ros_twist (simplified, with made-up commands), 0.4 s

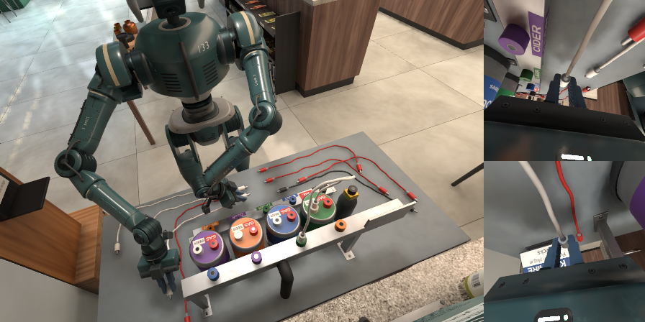R 606 -261 69, 52 -6 -85, 13 99 1, 16. L 370 53 57, -8 61 -79, -99 -13 0, 16. Base. Camera 868 -19 868, -63 12 -76, 30 95 -10

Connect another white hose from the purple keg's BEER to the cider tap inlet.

right_twist: {linear: {x: -0.071, y: 0.009, z: 0.127}, angular: {x: 0.24, y: 0.65, z: -0.96}}
right_gripper: {position: 0.000}
left_twist: {linear: {x: 0.059, y: -0.015, z: 0.099}, angular: {x: -0.29, y: -0.05, z: 0.22}}
left_gripper: {position: 0.000}
cmd_vel: {linear: {x: 0.000, y: 0.000}, angular: {z: 0.000}}
